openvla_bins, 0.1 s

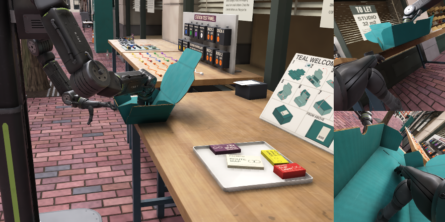R -104 21 1447, 0 95 31, -9 -31 95, 81, tips 12 -32 88, 17 110 90, 3 111 91, -11 111 87, -26 106 69. L -308 34 1636, 47 86 -20, -85 50 15, 81, tips 13 31 89, 18 -110 90, 3 -111 90, -11 -111 87, -26 -106 69. Base. Camera 1236, 1 -96 -29

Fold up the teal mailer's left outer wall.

128 128 128 128 128 128 255 128 128 128 128 128 128 128 128 128 128 128 128 128 128 128 133 123 128 128 134 130 255 128 128 128 128 128 128 128 128 128 128 128 128 128 128 128 128 128 128
